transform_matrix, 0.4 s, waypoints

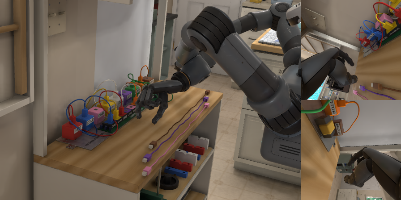R 557 -359 78, 8 -77 -63, 96 -11 25, 18, tips 17 22 123, 26 70 125, 6 44 75, -13 40 67. L 455 227 98, -3 60 -80, -76 -53 -37, 18, tips 17 -23 123, 26 -70 125, 6 -44 75, -13 -40 66. Base. Camera -56 1365 607, 38 -86 -34, -90 -43 8
right matrix: 0.258 0.963 0.075 0.557 0.630 -0.108 -0.769 -0.359 -0.733 0.246 -0.635 0.078; gripper: 0.018; thumb: 0.017 0.022 0.123; index: 0.026 0.070 0.125; middle: 0.006 0.044 0.075; ring: -0.013 0.040 0.067
left matrix: 0.644 -0.764 -0.034 0.455 -0.597 -0.530 0.602 0.227 -0.478 -0.368 -0.798 0.098; gripper: 0.018; thumb: 0.017 -0.023 0.123; index: 0.026 -0.070 0.125; middle: 0.006 -0.044 0.075; ring: -0.013 -0.040 0.066
base: 0.000 0.000 0.000

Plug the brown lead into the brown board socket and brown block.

right matrix: 0.258 0.963 0.075 0.557 0.630 -0.108 -0.769 -0.360 -0.732 0.246 -0.635 0.078; middle: 0.006 0.044 0.074; ring: -0.013 0.040 0.066
left matrix: 0.383 -0.922 -0.054 0.436 -0.589 -0.289 0.755 0.211 -0.711 -0.258 -0.654 0.060; gripper: 0.017; thumb: 0.017 -0.024 0.123; index: 0.025 -0.070 0.124; middle: 0.006 -0.044 0.074
